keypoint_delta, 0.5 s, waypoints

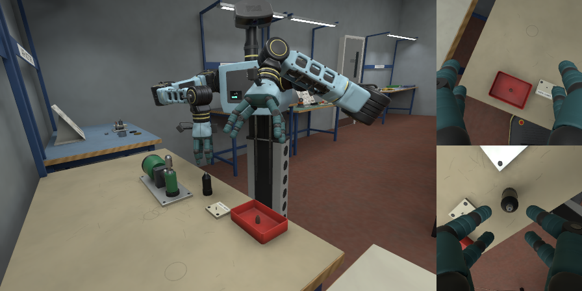R -65 252 733, 0 100 0, 8 0 100, 40, tips 19 -28 131, 19 28 131, -19 28 131, -19 -28 131. L 79 118 505, -32 83 -46, -82 0 57, 112, tips 19 66 131, 19 -66 131, -19 -66 131, -19 66 131. Base. Camera 399, -2 27 96, 100 6 0

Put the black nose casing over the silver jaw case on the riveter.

R500505501501501514498501485t500506499i500489498m500490498r500510499 L500500500t500500500i500500500m500500500r500500500 B500500500
